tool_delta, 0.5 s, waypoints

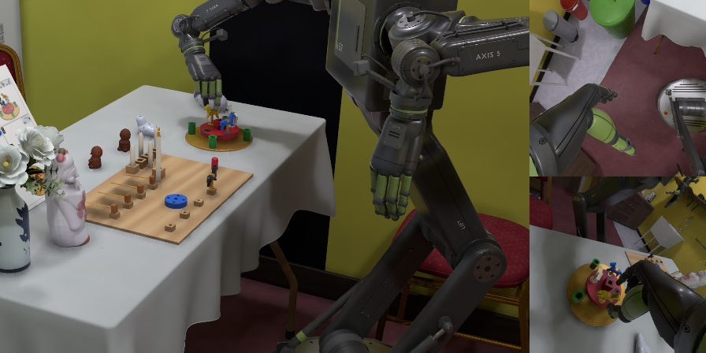R -102 806 2275, 7 99 -9, 50 -12 -86, 25, tips 15 19 124, 15 75 125, 7 43 69, -10 41 61, -22 39 55. L 263 606 1358, 38 83 42, 54 -56 62, 96, tips 15 12 123, 21 -106 124, 4 -106 125, -13 -107 122, -28 -104 102. Base. Camera 1635, 2 41 91, 100 -6 0

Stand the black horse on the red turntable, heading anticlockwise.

R470560470502501490499t500500500i500500500m499500505r500499505l500500504 L500500500 B500500500
